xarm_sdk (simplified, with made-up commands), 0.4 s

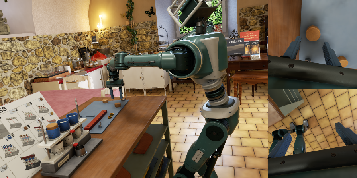R 349 -330 982, 0 0 -100, 0 -100 0, 110. L 589 95 935, 0 0 -100, 97 26 0, 55. Base. Camera -354 1191 1341, 57 -79 -25, -82 -55 -13
right.set_servo_cartesian([349.4, -329.5, 982.0, -180.0, 0.0, 0.1])
right.set_gripper_position(850)
left.set_servo_cartesian([589.4, 94.9, 935.1, 179.9, -0.1, 105.2])
left.set_gripper_position(424)
base.move(0.0, 0.0, 0.0)

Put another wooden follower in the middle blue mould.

left.set_servo_cartesian([588.5, 102.1, 911.4, 179.9, -0.1, 105.2])
base.move(0.0, -0.1, 0.0)
